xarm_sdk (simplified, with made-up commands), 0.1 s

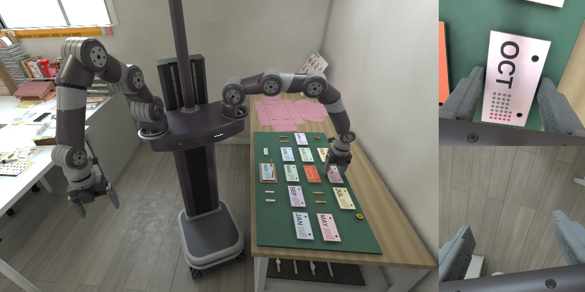R 341 -410 1034, 0 0 -100, 0 100 0, 94. L 332 591 831, 1 0 -100, 43 90 0, 66. Base. Camera 931 -165 1621, -77 23 -59, 33 94 -5
right.set_servo_cartesian([341.1, -410.1, 1034.0, -180.0, -0.1, -180.0])
right.set_gripper_position(850)
left.set_servo_cartesian([332.4, 590.5, 830.8, -180.0, 0.4, 154.6])
left.set_gripper_position(597)
base.move(0.0, 0.0, 0.0)

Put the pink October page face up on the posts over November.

right.set_servo_cartesian([341.4, -410.3, 1033.8, -180.1, -0.1, -180.0])
left.set_servo_cartesian([333.4, 589.8, 830.9, -180.0, 0.4, 154.6])
left.set_gripper_position(525)
base.move(0.0, -0.1, 0.0)
